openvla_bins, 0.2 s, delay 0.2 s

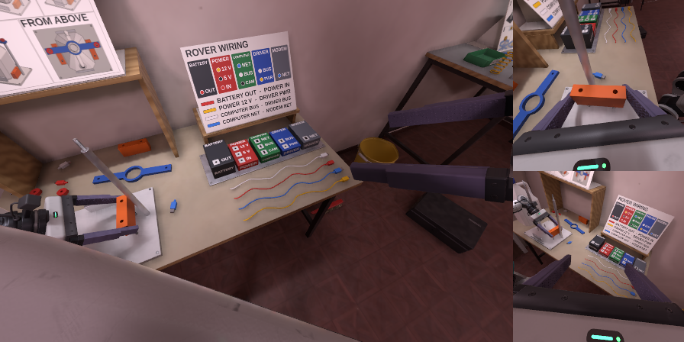R 185 -42 286, -59 -7 80, 66 -62 43, 128. L -385 127 577, 62 4 78, 59 63 -50, 112. Base. Head 16 52. Camera 612, 0 -62 -78

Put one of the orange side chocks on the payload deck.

128 128 128 128 128 128 255 128 131 131 128 128 128 203 128 128 128 128 128
